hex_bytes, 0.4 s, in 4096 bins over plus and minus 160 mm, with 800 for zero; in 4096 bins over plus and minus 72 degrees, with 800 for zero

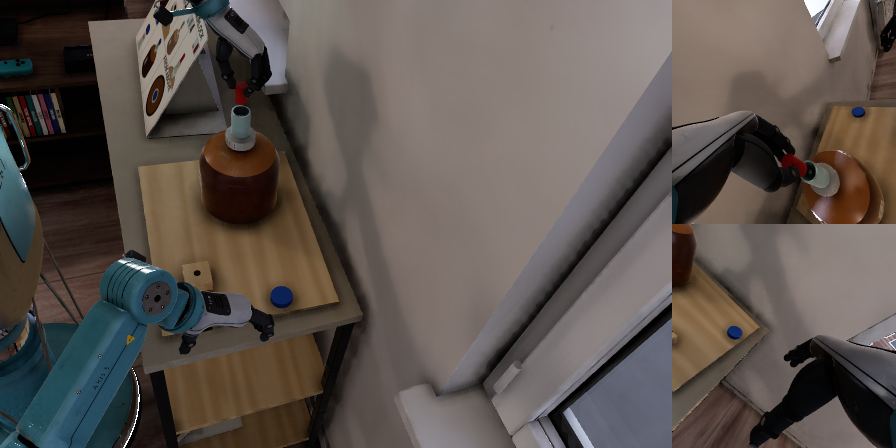R -57 786 423, 0 100 0, 94 0 34, 96, tips 15 -12 123, 21 106 124, 4 106 125. L -81 641 856, 0 100 0, -97 0 24, 16, tips 15 -31 124, 24 -61 125, 6 -62 125. Camera 955, 11 76 65, 99 -14 0

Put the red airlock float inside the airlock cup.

80180080080080080000080080080080080080080080080080380188080C81D800FE3800800800800800800800800800
